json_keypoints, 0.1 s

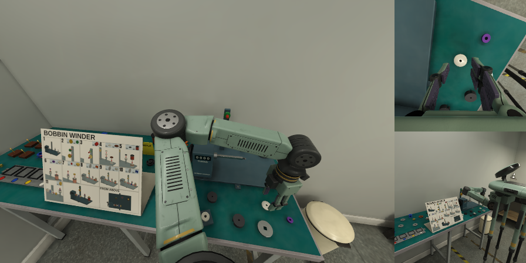R 535 -227 60, 0 0 -100, -96 -28 0, 47. Base. Camera 243 12 554, 80 11 -58, 14 -99 0
{"arm": {"points": [535.2, -226.2, 179.9, 567.3, -217.3, 59.8, 502.9, -236.0, 59.9]}, "base": [0.0, 0.0, 0.000]}

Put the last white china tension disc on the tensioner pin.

{"arm": {"points": [535.4, -227.2, 172.9, 567.4, -218.3, 52.8, 503.1, -237.0, 53.0]}, "base": [0.0, 0.1, 0.000]}
